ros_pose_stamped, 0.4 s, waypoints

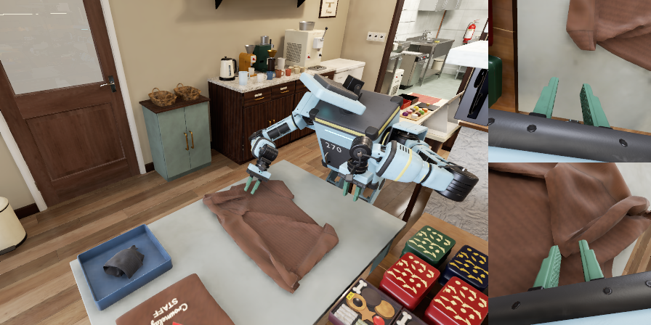R 565 -205 848, 61 1 -79, 65 -58 49, 28. L 435 232 1009, -6 0 -100, -1 -100 0, 33. Base. Camera 1288 586 1649, -56 -65 -51, -76 65 0
right_pose: {position: {x: 0.5649, y: -0.2045, z: 0.8476}, orientation: {x: 0.842, y: 0.434, z: 0.287, w: 0.143}}
right_gripper: {position: 0.0277}
left_pose: {position: {x: 0.4352, y: 0.2324, z: 1.0086}, orientation: {x: 1.000, y: -0.006, z: -0.030, w: 0.001}}
left_gripper: {position: 0.0328}
base: {forward: 0.0000, left: 0.0000, turn_left: 0.000}

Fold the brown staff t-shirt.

right_pose: {position: {x: 0.5484, y: -0.2044, z: 0.8788}, orientation: {x: 0.843, y: 0.434, z: 0.286, w: 0.141}}
right_gripper: {position: 0.0307}
base: {forward: 0.0001, left: -0.0001, turn_left: -0.001}
